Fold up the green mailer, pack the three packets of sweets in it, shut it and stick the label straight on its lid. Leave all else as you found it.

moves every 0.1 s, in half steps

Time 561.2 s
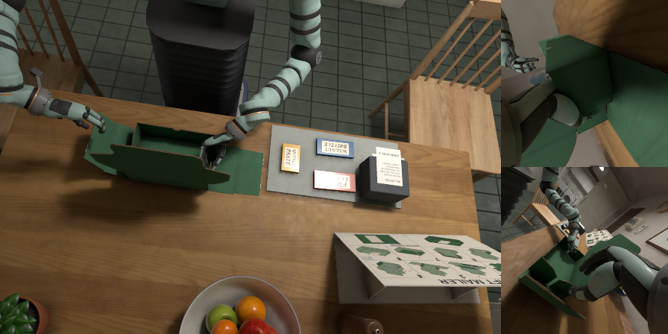C568 R426703349533594491593466487035t513515604i517562605m504563605e371676422 L502731336491556417599500490000t508465603i518456604m501456604e571711427

R413550507492494476500
R429570507494500475500
R470586502495500482500
R515582498496502491500 L502516497
R552544493495504497500
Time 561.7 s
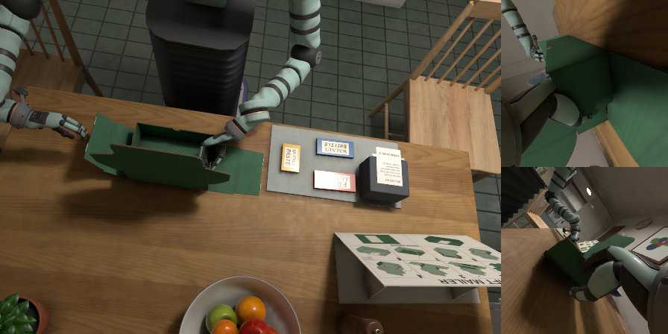C568 R414721349551585485585447492038t512514605i517565605m503565605e377686425 L502731336492556417599500490000t508465603i518456604m501456604e571711427

R573506489492504502500
R584484491
R585474492499502502500
R581476492
R574484492
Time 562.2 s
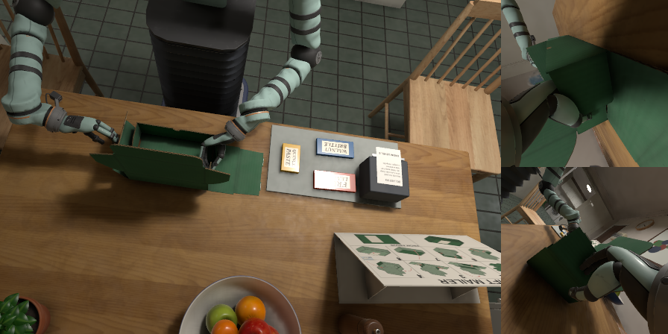C568 R435718347550585481585448492037t512514605i517564605m503564605e382691425 L502731336492556417599500490000t508465603i518456604m501456604e571711427

R564494493
R553504495
R538516496
R528524494499502502500t500505500i500497500m500496500
R516524489490506512500t500506500i500495500m500495500
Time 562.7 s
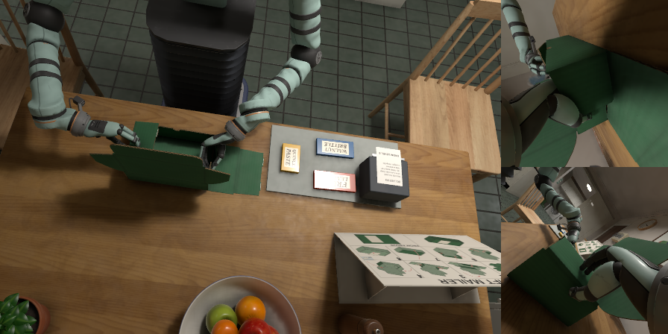C568 R448720345550585481585448492036t512515605i517563605m503564605e387695422 L502731336492556417599500490000t508465603i518456604m501456604e571711427

R509520486481512523500t500506500m500494500
R504522486478512527500t500505500i501500500m500494500
R501524487477510528500t500499500i500501500m500497500 L502512497
R499526487480510528500t501507498i500495499m500498499 L500506496
R497524489481508526500i499493499 L500500496
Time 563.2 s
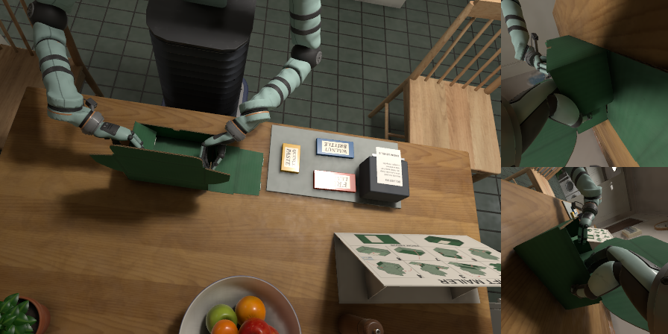C568 R448727342526588460594468491027t513520604i518561605m503558606e388697425 L502731336492556417599500490000t509465603i518456604m501456605e571711427

R499520490482506524500m500498499 L501500498
R503514492486504522500t500505499m500497499 L501502498
R503506495491502514500t500505499i500496499
Rt500505499i500495499
Rt500507499i500494499m500498500
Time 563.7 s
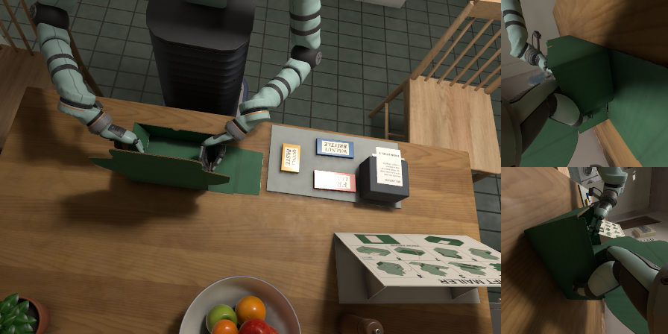C568 R448730339511586450598482491019t513525603i517557605m503556604e388698426 L502730336492556417600500490000t510465603i518456604m501456605e571711427

Rt500508499i500494499
Rt500509498i500493499m500497500
R500506500499502502500t500511497i500492498m500496499
R500512500496502502500t500512497i500491498m500495499
R501522498493500503500t501513496i500490497m500495498 Lt506471483m503512494
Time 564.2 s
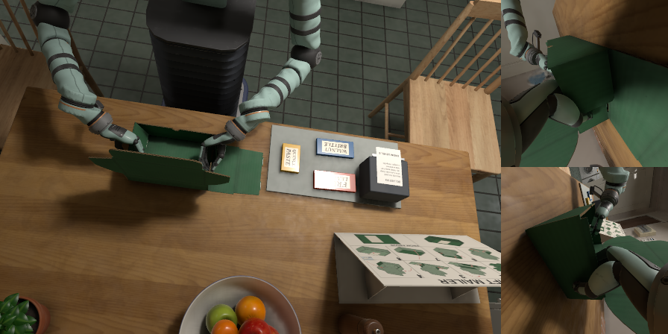C568 R448730339510585448598482490016t512526603i517556605m503555605e389698427 L502730336492556417600500490000t510465603i518456604m501456605e571711427

R502532497494500501500t502513496m501495498
R502536497t503514496i500491498
R503530499
R504526500502500501500t505510497i500495499
R503526499t504507498i500497499m500499500
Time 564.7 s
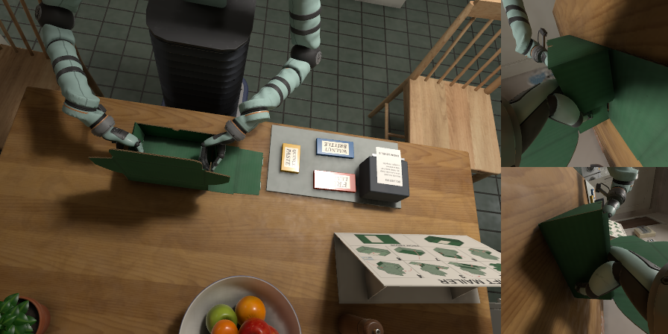C568 R447735339509583446598483490012t509527603i518551604m504552603e391700428 L502730336492555417600500490000t510465603i518456604m507456605e571711427

R503526499t504504499i500501500m500501501 Li498516491m497513492
R503528499t504502500i500502500
Rt504501501i500503501m500502501
Rt504501501i500503501
hold
